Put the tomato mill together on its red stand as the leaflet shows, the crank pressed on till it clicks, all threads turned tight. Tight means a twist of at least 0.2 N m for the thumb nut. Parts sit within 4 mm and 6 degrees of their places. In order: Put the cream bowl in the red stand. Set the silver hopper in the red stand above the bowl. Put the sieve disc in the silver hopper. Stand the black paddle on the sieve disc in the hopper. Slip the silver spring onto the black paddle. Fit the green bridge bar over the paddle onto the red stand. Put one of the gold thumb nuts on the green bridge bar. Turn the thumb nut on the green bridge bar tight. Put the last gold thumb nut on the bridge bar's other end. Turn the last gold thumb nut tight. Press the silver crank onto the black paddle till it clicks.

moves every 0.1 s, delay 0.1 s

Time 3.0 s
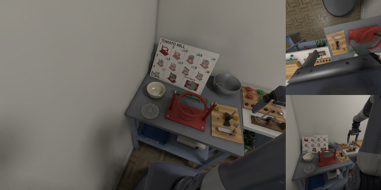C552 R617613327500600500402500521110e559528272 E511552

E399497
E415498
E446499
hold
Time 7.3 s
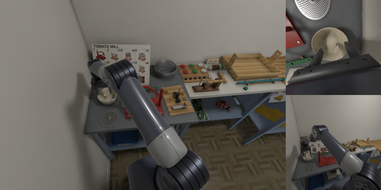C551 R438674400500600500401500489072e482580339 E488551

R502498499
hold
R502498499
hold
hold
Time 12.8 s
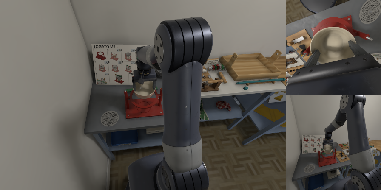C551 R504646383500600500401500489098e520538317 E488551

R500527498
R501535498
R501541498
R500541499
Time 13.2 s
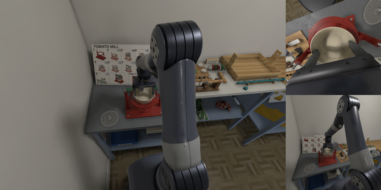C551 R504661383500600500401500489098e518543325 E488551

R500539498
R500535498501501500500
R501525499
R501517499
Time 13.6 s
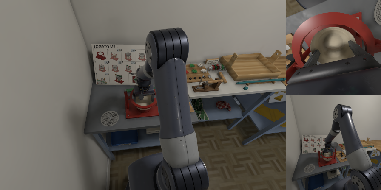C551 R504677382500600501400500490098e516551333 E488551

R501510499
R500507499
R500503499
hold
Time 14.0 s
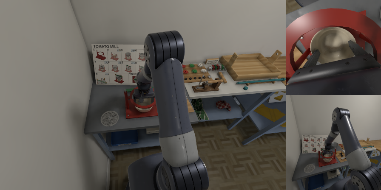C551 R503680382500600501400500490098e515553335 E488551

R501499499
R501499499500500500492
hold
hold
hold
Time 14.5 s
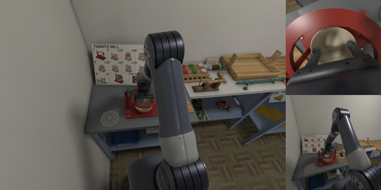C551 R504680382500600501400500490090e515553335 E488551

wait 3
R501491499
R501482500
R501470500
R501460501500499500460
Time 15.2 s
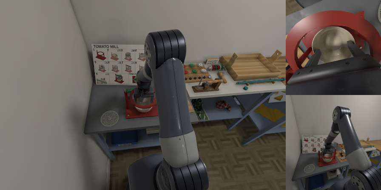C551 R504675382500600501400500490090e516549331 E488551

R505455507500494498460
R510456515501489495460
R515464526501485493460
R520476535502482492465
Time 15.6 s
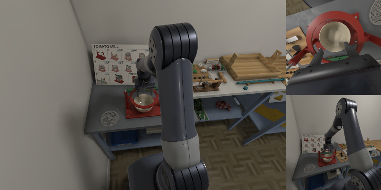C551 R506656387505600502402505479062e519543325 E488551

R525487544503479491500
R528493549504476491500
R529497551506474490500
R528498552508474490500
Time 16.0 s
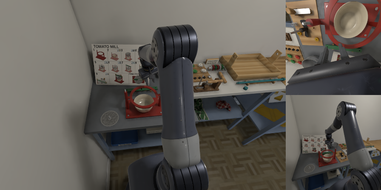C551 R517651407516598510416519449032e521549332 E488551

R527501553508474491500
R526505553509475492500
R525511550509477494500
R523517548508479495500
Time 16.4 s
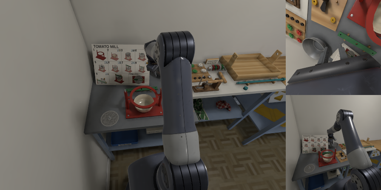C551 R529652430521593529444536425032e525558341 E488551

R519524539507485497500
R514527530505490498500
R508523518503495499500
R504516509
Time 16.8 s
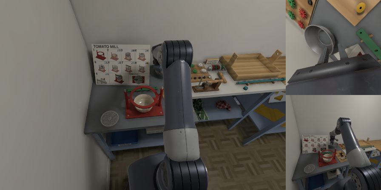C551 R537662445519590539462544418032e528569350 E488551

R502508503
hold
hold
hold
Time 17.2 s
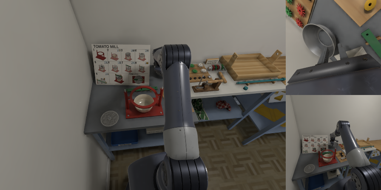C551 R537666447519590540462544419032e529571351 E488551

hold
hold
R499499499
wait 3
R503508502
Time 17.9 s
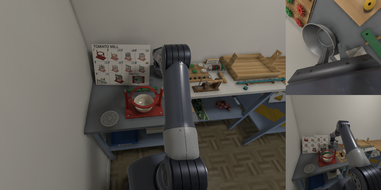C551 R537666447519590540462544419032e529571351 E488551

R505516506501499500500
R507524510
R508526511
R506522509
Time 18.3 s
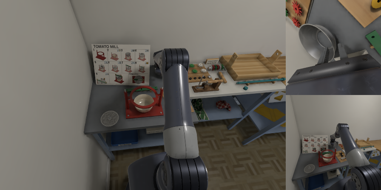C551 R540675451518589541463545419032e530579355 E488551

R504514506
R502506502
hold
hold
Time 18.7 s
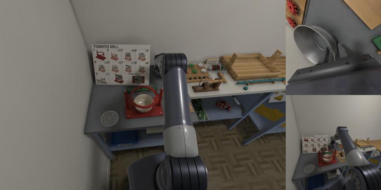C551 R541679453518589541463545419032e531583357 E488551

R500499499500500500468
hold
hold
hold
hold
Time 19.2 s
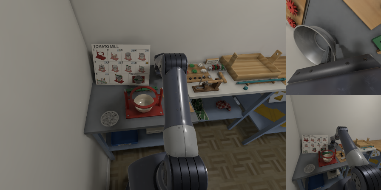C551 R541679453518589541463545419009e531583357 E488551

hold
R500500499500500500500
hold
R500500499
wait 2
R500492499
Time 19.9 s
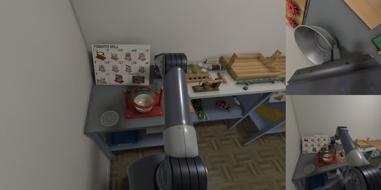C551 R541679453518589542462545419004e530583357 E488551

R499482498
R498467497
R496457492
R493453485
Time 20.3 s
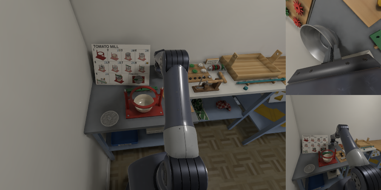C551 R540667451518589541463545419008e530575353 E488551

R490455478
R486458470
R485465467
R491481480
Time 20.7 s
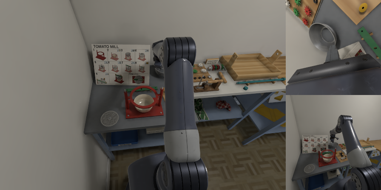C551 R534649440518589542463545419000e527557341 E488551

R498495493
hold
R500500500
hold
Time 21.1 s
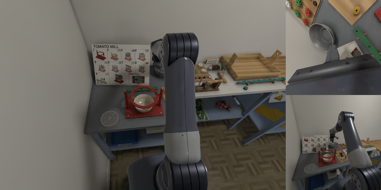C551 R533648438519589541463545419000e527556340 E488551

R501499499500500500532
R502503501
R503508504
R505516508
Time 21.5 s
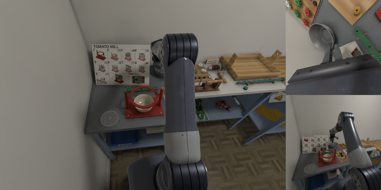C551 R534650439519589541463545419020e527558342 E488551

R507523512
R508527514
R507526514
R506521510
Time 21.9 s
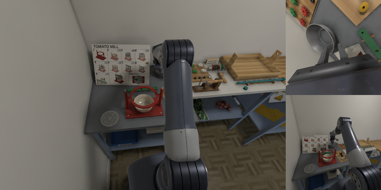C551 R537661445519589541463545419032e528567349 E488551

R504513506
R502506503500501500500
hold
hold
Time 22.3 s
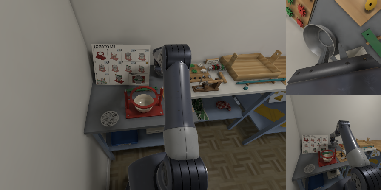C551 R538665447519589540462545419032e529571351 E488551

hold
R502507503
R504517507
R506525510
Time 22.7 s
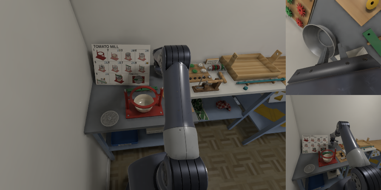C551 R538669449519589540462545419032e529574353 E488551

R507526511501500500500
R505522509
R503514506
R502506503
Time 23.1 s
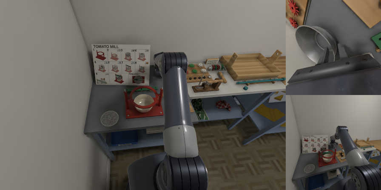C551 R540679453519589541462545419032e530583357 E488551

R501501500
hold
R500499499500499500468
hold
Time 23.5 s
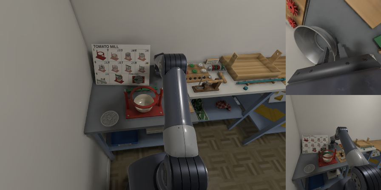C551 R541679454519589541462545419029e530584357 E488551

hold
hold
hold
hold
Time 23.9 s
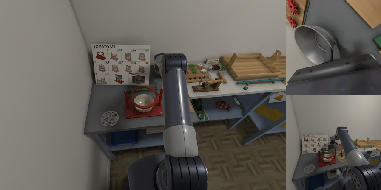C551 R541679454519589541463545419004e530584357 E488551

hold
hold
R500491499
R500480499
R499465498
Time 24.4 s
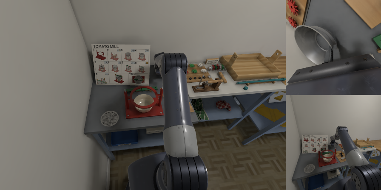C551 R541675453518590540463544419004e530582356 E488551

R498455495
R495449490
R492449484501500499500
R488453476
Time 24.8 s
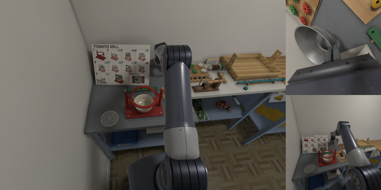C551 R538655449519589541463545419004e529568349 E488551

R485459468
R482468461
R479476456
R478484453
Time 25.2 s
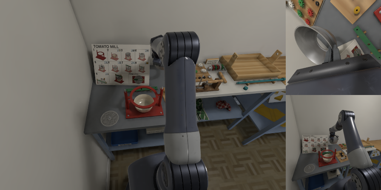C551 R530641433519589541463545419004e526551335 E488551

R477488453
R477490452
R477490452500499500500
R476490451
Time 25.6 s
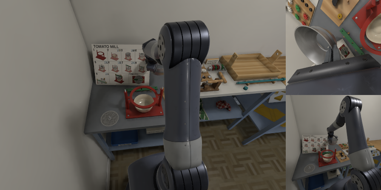C551 R520637413519589541463545419004e522539320 E488551

R476490451
R476491451
R477493452
R477494451
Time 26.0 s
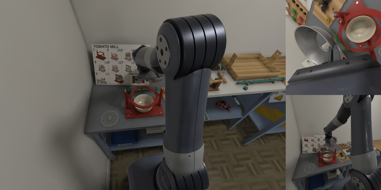C551 R509634392519589541463545419004e521532304 E488551

R477496451
R477499452
R477504453
R482515462
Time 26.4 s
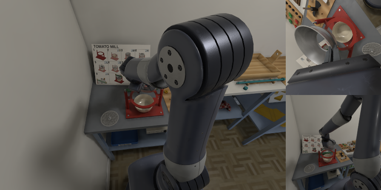C551 R499634371519589541463545419004e521528291 E488551

R488523474500499500500
R494524487
R498519496
R500510500
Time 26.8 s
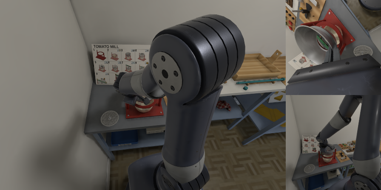C551 R495643364518589541464545418004e517529294 E488551

R501502500
hold
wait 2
R501499500501500499500
R501502500502500499500
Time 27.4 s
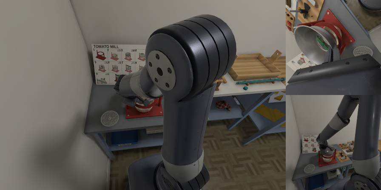C551 R496644364519589541464545418004e516529294 E488551

R501508501
R502514501
R502518500501500500500
R502517500
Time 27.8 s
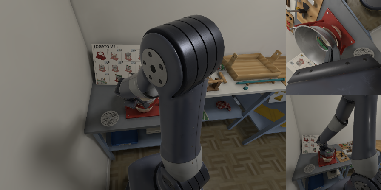C551 R496650365519589542464546419004e513531299 E488551

R501512500
R502508500
R501506500
R501505500501501500524
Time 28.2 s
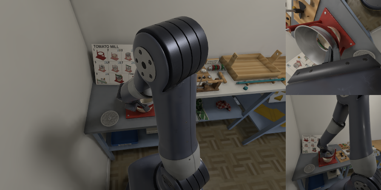C551 R496655365518589542464546419004e511533302 E488551

hold
hold
hold
hold
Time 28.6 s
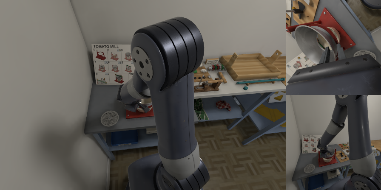C551 R496656365519588543464547419028e510533303 E488551

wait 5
R502500500
hold
hold
hold
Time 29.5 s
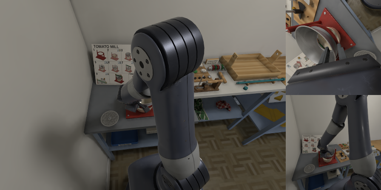C551 R496656365519588543464547420028e511533303 E488551

R499492496
R497483493
R494477489499500500500
R490477488499501500500
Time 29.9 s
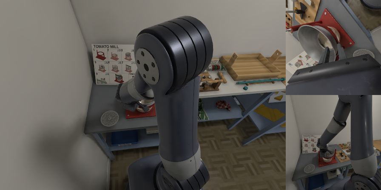C551 R495650362519589543464547419028e513531297 E488551

R480488491497504501500
R469502495494507503500
R459517500491511505500
R453526502488514507500
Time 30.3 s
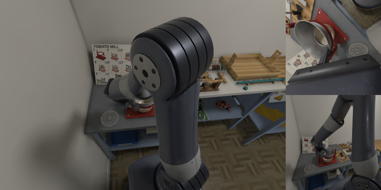C551 R482650360519592533454539420028e508533299 E488551

R449531503487517509500
R449531503487519510500
R451533503488518511500
R453535503489517512500
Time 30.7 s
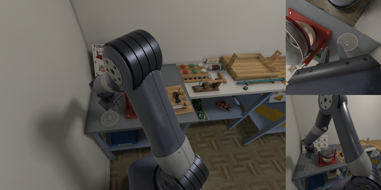C551 R459664361511599510430515431028e493545313 E488551

R465537503492514510500
R479538502494510508500
R491532501497505505500
R498521500
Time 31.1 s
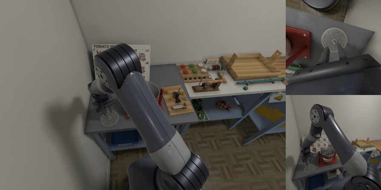C551 R448679362501600500419501441028e485557322 E488551

R501509500
hold
R502499500
hold
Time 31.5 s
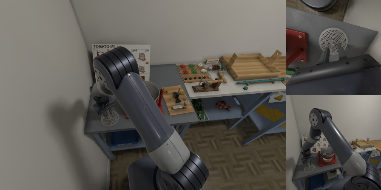C551 R448682363501600500419501441028e484558324 E488551

R501500499
R501505499
R501511500
R501516501
R501518500500501501500
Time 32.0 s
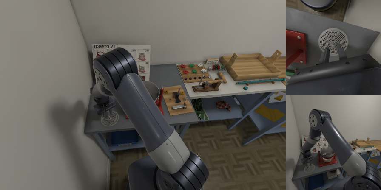C551 R448685363501600500419501441028e482561325 E488551

R501514500
R502510499
R502505499501500500500
hold
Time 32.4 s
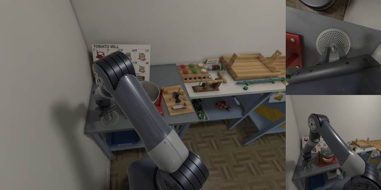C551 R448692363500600500418500442028e481564327 E488551

hold
R501499500500500500472
hold
hold
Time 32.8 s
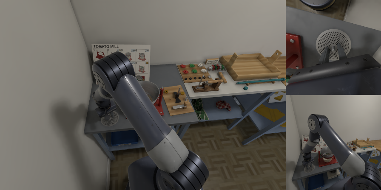C551 R448692363500600501418501442021e481564327 E488551

hold
hold
hold
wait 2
R501490499
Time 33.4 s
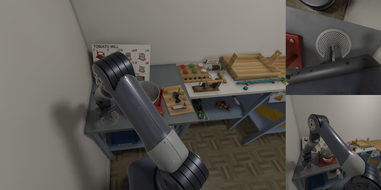C551 R448692363500600501418501442011e481564327 E488551

R501480499
R501467500
R502457501500501500500
R504450501500503500500
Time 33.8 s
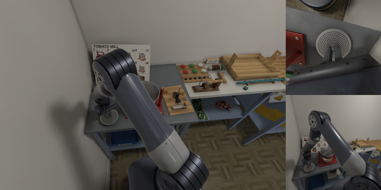C551 R448681363500600501418501442011e485556322 E488551

R507448501500505500500
R510447503500507500500
R513447504500507500500
R517449506499508500500
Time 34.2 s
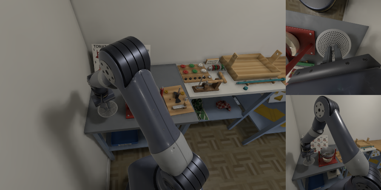C551 R451659364500600501414501449011e495545314 E488551

R522452508499509500500
R529458510500510500500
R535463512500510500500
R541472514500510500500
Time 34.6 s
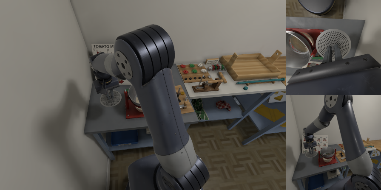C551 R462639368500600501408500462011e506537309 E488551

R546481516500509500500
R549491517500509499500
R550498518500509499500
R549507518501509500500
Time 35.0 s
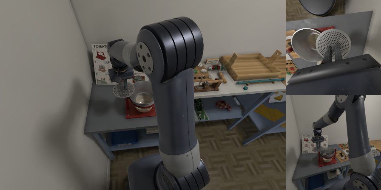C551 R482633375500600500403500475011e515534309 E488551

R547516517501508500500
R540529513500507500500
R529538510500506499500
R519544506500505499500
